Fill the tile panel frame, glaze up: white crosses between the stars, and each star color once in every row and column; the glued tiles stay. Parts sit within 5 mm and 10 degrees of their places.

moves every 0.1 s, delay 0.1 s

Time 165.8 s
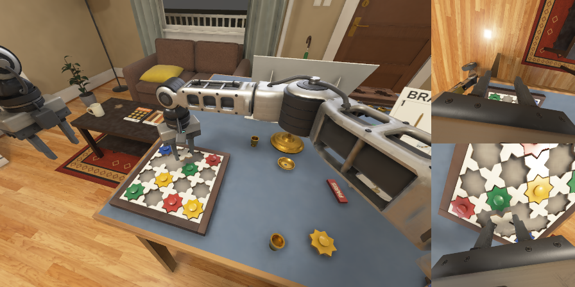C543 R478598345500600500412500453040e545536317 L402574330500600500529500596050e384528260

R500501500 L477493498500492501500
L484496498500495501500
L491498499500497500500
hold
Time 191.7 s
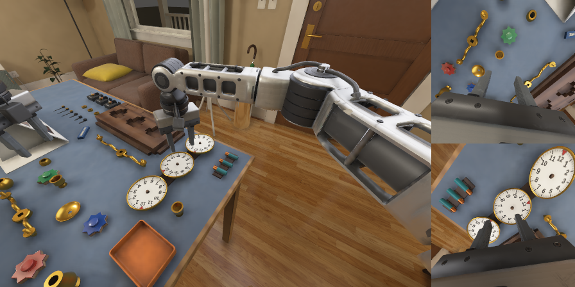C543 R478587346499600500412499453050e544531317 L390571329500600500515500599050e382527258

B482500500
B489499500
hold
hold
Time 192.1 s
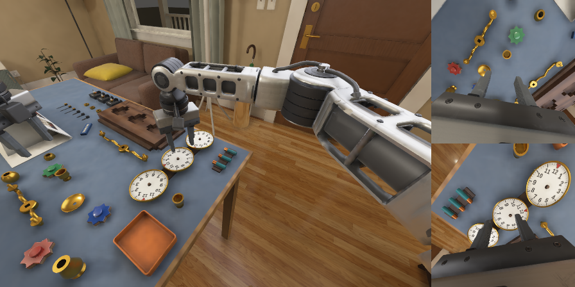C542 R478586346500600500412500453050e545530318 L390571329500600500515500599050e383527259

hold
hold
hold
hold
R507500501 L496504502500500500487
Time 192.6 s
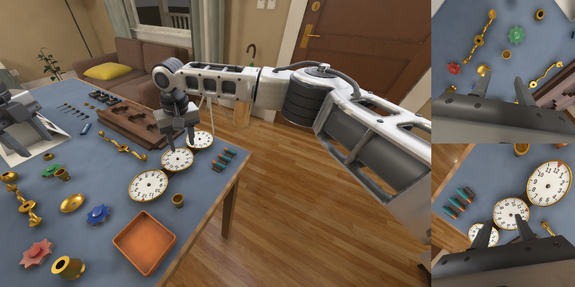C543 R478587346500600500412500453050e545530317 L390571329500600500515500599050e383527258

R515500502 L490509504
R527500504 L483515507
R537500506 L478521511
R545500507 L473526513
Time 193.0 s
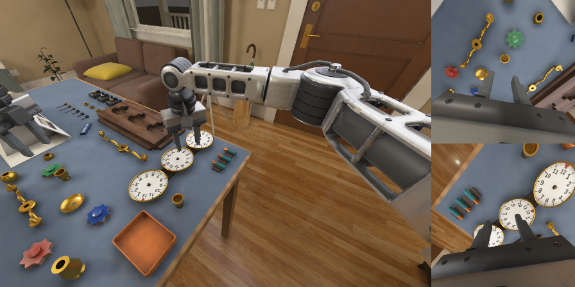C543 R485587346500600500412500453050e552531318 L386575331500600500515500599037e384528259

R549500507e545498498 L470529514
R550500507e544496495 L471530513
R550500508 L475529511
R550501508 L483526507
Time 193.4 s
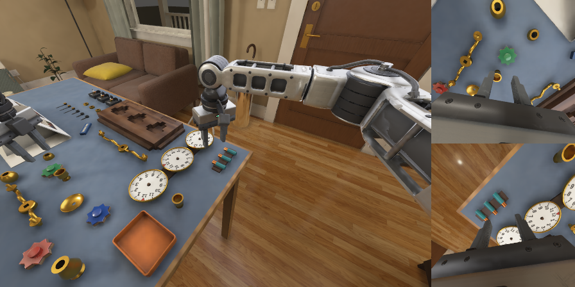C543 R506586350499600500412500453050e571530317 L374587336501600499515500599037e388532266

R550501507 L490523504
R550500507 L495517502
R551500508 L498511501
R551500508e532497484 L500505501
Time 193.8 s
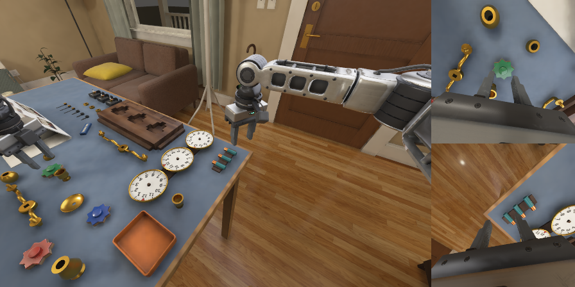C543 R528587353499600500412499453050e588531312 L368597338501600500515500599037e392536271

R550500507
R550500507
R550500508 L500500500
R550500508
